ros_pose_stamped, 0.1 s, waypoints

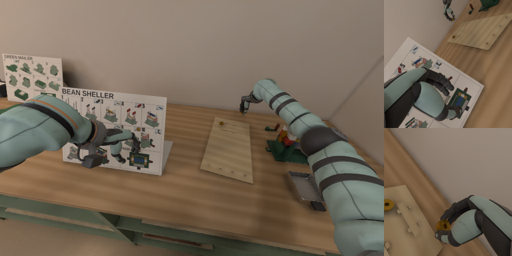R 703 -468 100, 0 0 -100, 96 -26 0, 18, tips 13 24 104, 20 54 105, 5 55 105. L 459 85 162, 0 0 -100, -76 65 0, 30, tips 12 -18 105, 20 -61 105, 5 -61 105. Base. Camera 175 -23 475, 75 -22 -63, -24 -97 4
right_pose: {position: {x: 0.7029, y: -0.4681, z: 0.1000}, orientation: {x: 0.795, y: 0.606, z: 0.002, w: 0.001}}
right_gripper: {position: 0.0176}
right_thumb: {thumb_x: 0.0131, thumb_y: 0.0240, thumb_z: 0.1044}
right_index: {index_x: 0.0201, index_y: 0.0537, index_z: 0.1052}
right_middle: {middle_x: 0.0054, middle_y: 0.0548, middle_z: 0.1053}
left_pose: {position: {x: 0.4593, y: 0.0852, z: 0.1619}, orientation: {x: 0.421, y: -0.907, z: 0.001, w: 0.000}}
left_gripper: {position: 0.0301}
left_thumb: {thumb_x: 0.0122, thumb_y: -0.0179, thumb_z: 0.1048}
left_index: {index_x: 0.0204, index_y: -0.0608, index_z: 0.1051}
left_middle: {middle_x: 0.0051, middle_y: -0.0606, middle_z: 0.1054}
base: {forward: 0.0000, left: 0.0000, turn_left: 0.000}

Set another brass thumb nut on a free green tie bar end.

right_pose: {position: {x: 0.6892, y: -0.4644, z: 0.1207}, orientation: {x: 0.743, y: 0.669, z: 0.002, w: 0.000}}
right_gripper: {position: 0.0035}
right_thumb: {thumb_x: 0.0143, thumb_y: 0.0390, thumb_z: 0.0998}
right_index: {index_x: 0.0189, index_y: 0.0462, index_z: 0.1031}
right_middle: {middle_x: 0.0050, middle_y: 0.0459, middle_z: 0.1021}
left_pose: {position: {x: 0.4594, y: 0.0852, z: 0.1618}, orientation: {x: 0.425, y: -0.905, z: 0.000, w: 0.003}}
left_gripper: {position: 0.0299}
left_thumb: {thumb_x: 0.0123, thumb_y: -0.0186, thumb_z: 0.1048}
left_index: {index_x: 0.0204, index_y: -0.0604, index_z: 0.1061}
left_middle: {middle_x: 0.0050, middle_y: -0.0601, middle_z: 0.1054}
base: {forward: -0.0001, left: -0.0003, turn_left: 0.000}
